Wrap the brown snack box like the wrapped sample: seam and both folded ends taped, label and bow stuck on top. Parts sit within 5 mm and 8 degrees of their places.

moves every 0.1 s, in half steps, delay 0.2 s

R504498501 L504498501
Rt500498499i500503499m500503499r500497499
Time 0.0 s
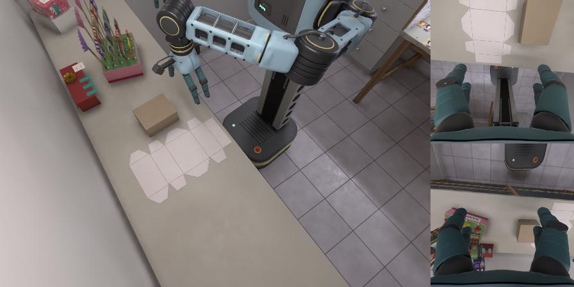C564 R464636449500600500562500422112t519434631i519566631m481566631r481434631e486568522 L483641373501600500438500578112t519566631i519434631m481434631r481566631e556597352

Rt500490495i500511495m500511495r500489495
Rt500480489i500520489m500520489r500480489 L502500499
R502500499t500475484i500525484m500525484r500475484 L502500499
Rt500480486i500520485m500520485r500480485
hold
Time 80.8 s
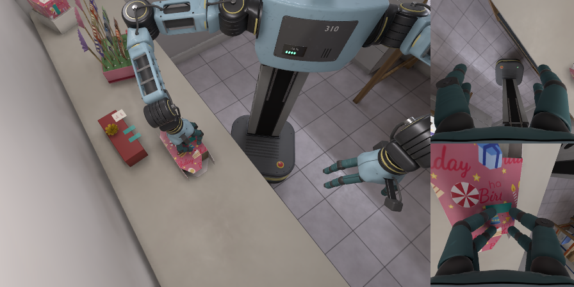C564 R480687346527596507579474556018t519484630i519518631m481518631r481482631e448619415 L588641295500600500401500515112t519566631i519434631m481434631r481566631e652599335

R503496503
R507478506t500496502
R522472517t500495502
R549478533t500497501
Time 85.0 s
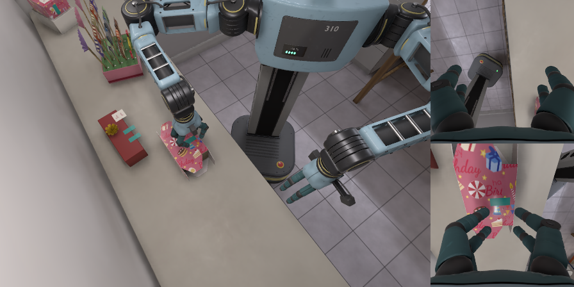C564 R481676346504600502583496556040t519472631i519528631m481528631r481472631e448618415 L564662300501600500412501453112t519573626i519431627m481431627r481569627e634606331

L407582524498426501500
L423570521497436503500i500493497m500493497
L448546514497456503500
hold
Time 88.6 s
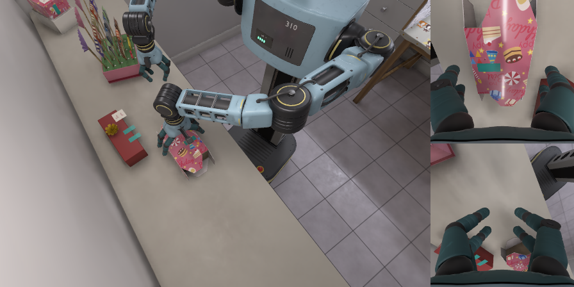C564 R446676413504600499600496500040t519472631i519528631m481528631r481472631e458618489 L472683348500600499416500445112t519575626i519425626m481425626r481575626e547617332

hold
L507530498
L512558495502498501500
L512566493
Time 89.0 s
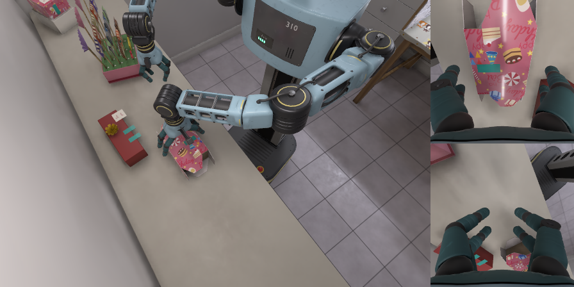C564 R446676413504600499600496500040t519472631i519528631m481528631r481472631e458618489 L472684347500600500416500445112t519575626i519425626m481425626r481575626e547617332

L509552497
L504528499
hold
hold
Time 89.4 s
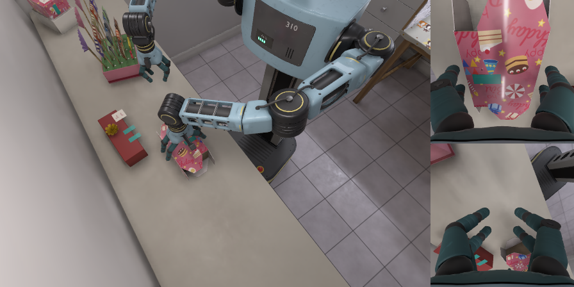C564 R446676413504600499600496500040t519472631i519528631m481528631r481472631e458618489 L473693346500600500417500444112t519575626i519425626m481425626r481575626e547622332

Lt500494504i500505503m500505503r500495503
Lt500488505i500511505m500511505r500489505
Lt500487505i500511505m500511505r500489505
Lt500488502i500510503m500510503r500490503
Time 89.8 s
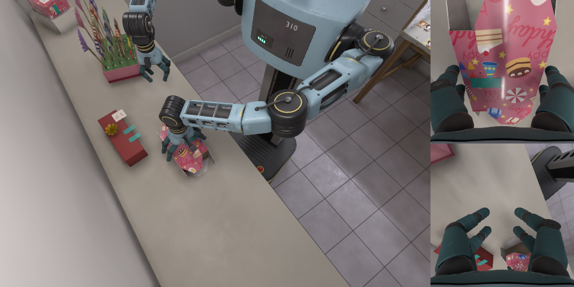C564 R446676413504600499600496500040t519472631i519528631m481528631r481472631e458618489 L473694347500600500417500444112t519575626i519425626m481425626r481574626e547623332

Lt500498501i500500501m500500501r500492503
Lt500487503i500512504m500511504r500481504
Lt500480505i500526507m500525507r500469505
Lt500473504i500537507m500537507r500462503
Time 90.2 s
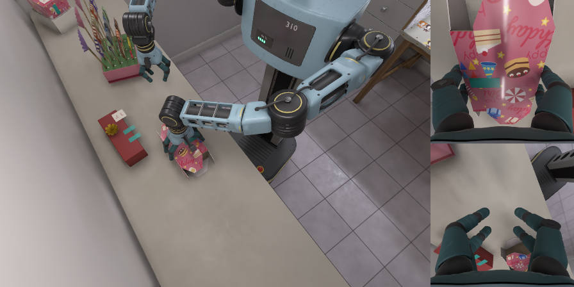C564 R446676413504600499600496500040t519472631i519528631m481528631r481472631e458618489 L473694346500600500417500444112t519565630i519432629m481432629r481565630e547622332

Lt500476503i500537506m500537506
Li500537506
Li500534506m500534506
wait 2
R517476484495490496500t500488500i500512500m500512500r500488500 L508484500507498511500
R533454468490480493500t500476500i500524500m500524500r500476500 L510464501515494519500
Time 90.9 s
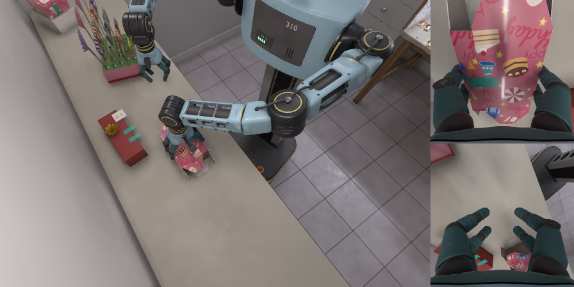C564 R446676413504600499600496500040t519472631i519528631m481528631r481472631e458618489 L473694346500600501417500444111t519560631i519433630m481433630r481561631e547622332

R546428451486470490500t500466500i500535500m500535500r500466500 L518442501525492528500
R553414443483466489500t500472500i500530500m500530500r500470500 L526430504532490533500
R559400436479460485500r500481499 L539422510537488536500
R562390433475456484500 L550420515542488540500
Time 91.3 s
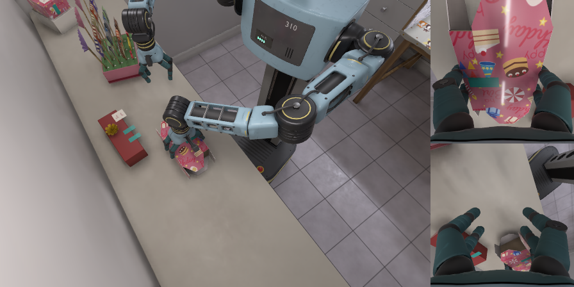C564 R450671409507600495599493509080t519451632i519547632m481547632r481453632e457618487 L474690347492599507418497442112t519560631i519432630m481433630r481561631e552621326

R565380428471452485500 L561418520546488541500
R568374424469450486500 L570422523550488542500
R572374421466450488500 L576426525552488543500
R573380422466452488500 L576432525550488542500i500535506m500535506r500467502
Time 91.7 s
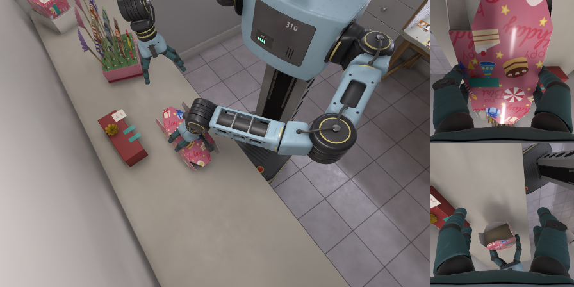C564 R459654398517597486594488533112t519434631i519566631m481566631r481435631e453617480 L480678349470592527423494436112t519560631i519432630m481433630r481561631e570620312

R573396424467456490500e480484421 L570438523547490537500
R570418425469462493500e484484426 L562442523544492534500
R567456430471466493500 L553448520541494529500
R560490439475472494500 L544454515536494525500
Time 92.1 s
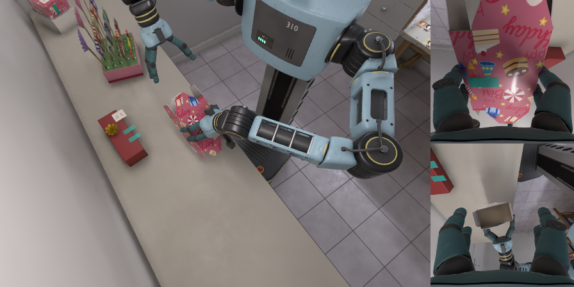C564 R471634385529592475580491559112t519434631i519566631m481566631r481435631e449615468 L491666354448572547429495429112t519560631i519432630m481433630r481561631e593625305

R544506459482480497500 L530468511524496518500
hold
R510504495
hold
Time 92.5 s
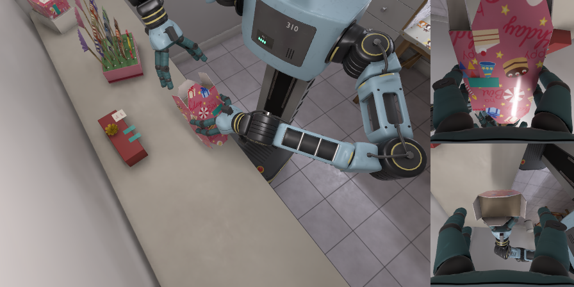C564 R481629374536587468568499573112t519434631i519566631m481566631r481435631e447615459 L498658356437553557433500426112t519560631i519432630m481433630r481561631e607630305

hold
hold
hold
hold
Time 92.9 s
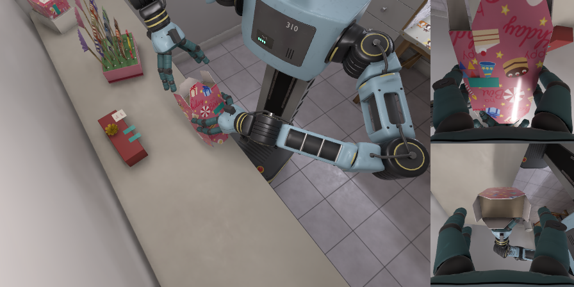C564 R482630373537587467567500574112t519434631i519566631m481566631r481435631e447615458 L499658357436551558433500426112t519560631i519432630m481433630r481561631e608630305

L503498503i500536506r500468503
L501498504502500501500
hold
L501498502
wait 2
R516532488
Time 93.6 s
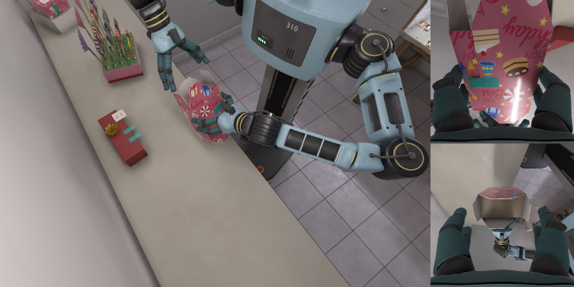C564 R482630373537587467567500574112t519434631i519566631m481566631r481435631e447615458 L499658357436550558433501426112t519560631i519432630m481433630r481561631e608631305

R526560476499498498500
R526562476
R516540482
R501518484
R491508481
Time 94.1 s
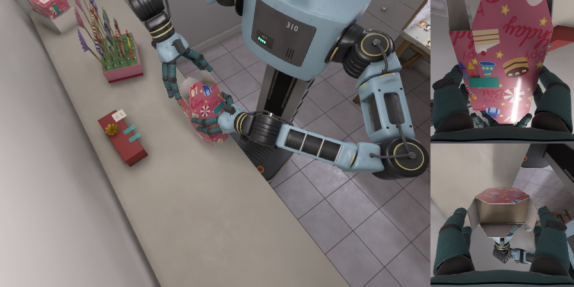C564 R484637370538586467567499574112t519434631i519566631m481566631r481434631e447618457 L499658357436550558433501426112t519560631i519432630m481433630r481561631e608631305

R485506475
R481508471
R487514473
R494518477i500499500
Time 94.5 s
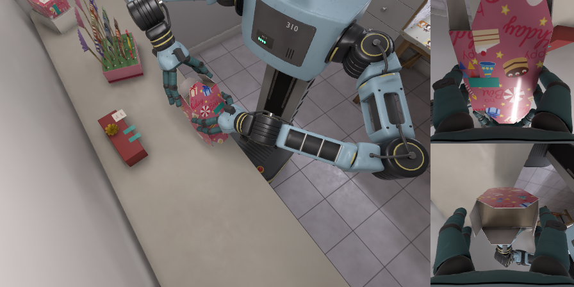C564 R483639367538586467566499575112t519434631i519567631m481566631r481434631e447619455 L499658357436550558433501426112t519560631i519432630m481433630r481561631e608631305

R502516486
R507508498
R513492520
R521478542
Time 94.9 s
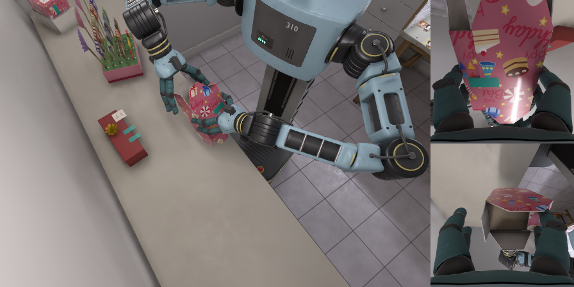C564 R482642362538586467566499575112t519434631i519566631m481567631r481434631e447620451 L499658357436550558433501426112t519560631i519432630m481433630r481561631e608631305

R531476555 Li500537506m500536506r500469503
R538484555
R539496545
R536506534
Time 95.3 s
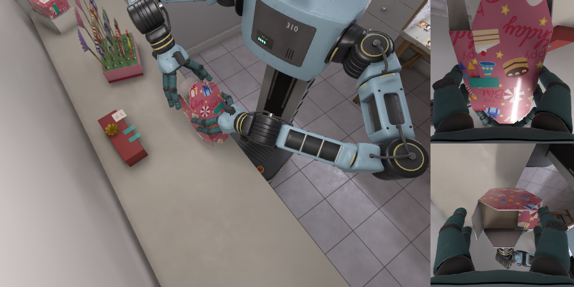C564 R484640367538586466567500574112t519434631i519566631m481567631r481434631e447620455 L499658357436550558433501426112t519560631i519432630m481433630r481561631e608631305

R531514522
R528518512
R519516506
R507504504
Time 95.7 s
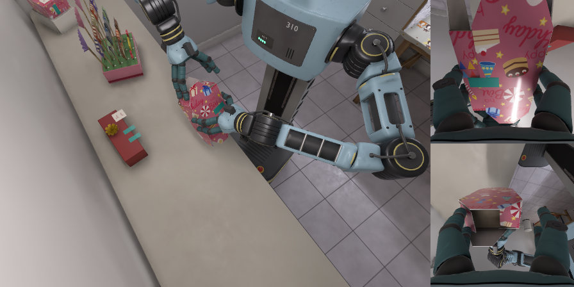C564 R490640373538586466567500574112t519434631i519566631m481567631r481434631e447619460 L499658357436550558433501426112t519560631i519432630m481433630r481561631e608631305

R486468512
R463438525
R442462541
R430512552
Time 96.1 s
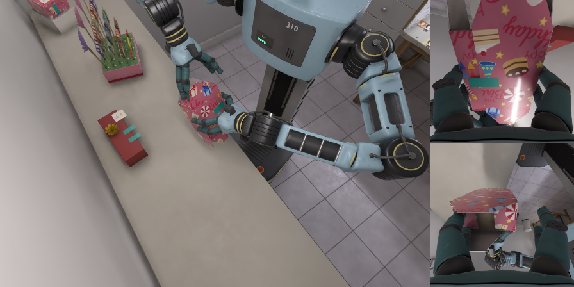C564 R491641374538586466567500575112t519434631i519566631m481567631r481434631e447620461 L499658357436550558433501426112t519560631i519432630m481433630r481561631e608631305

R430552560
R446562563
R490550562
R536532555
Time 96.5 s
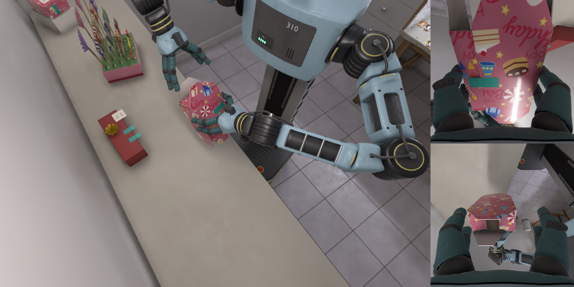C564 R481639381539586466567500575112t519434631i519566631m481567631r481434631e449619471 L499658357436550558433501426112t519560631i519432630m481433630r481561631e608631305

R561508527
R561490497
R554482474
R546484464e476502441
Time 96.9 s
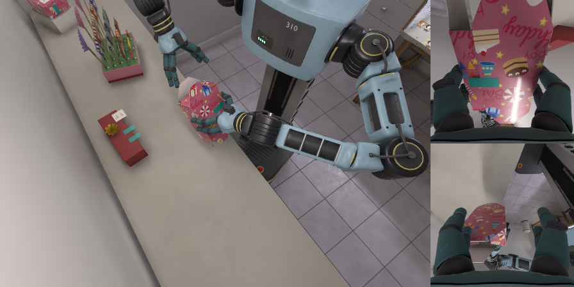C564 R482646390538586466567500574112t519434631i519566631m481567631r481434631e454618482 L499658357436550558433501426112t519560631i519432630m481433630r481561631e608631305

R542496465 Li500538506r500470503
R538506470
R529508481
R515500492
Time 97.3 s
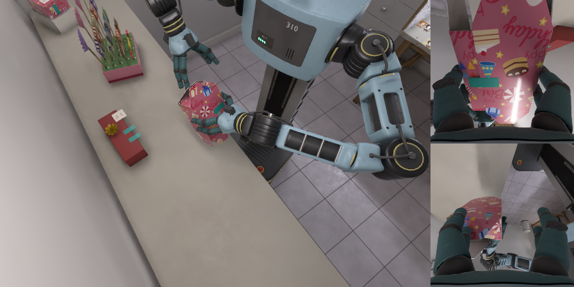C564 R490644385538586467567499574112t519434631i519566631m481567631r481434631e451619474 L499658357436550558433501426112t519560631i519432630m481433630r481561631e608631305

R493462510
R477422522
R494398500
R524402468
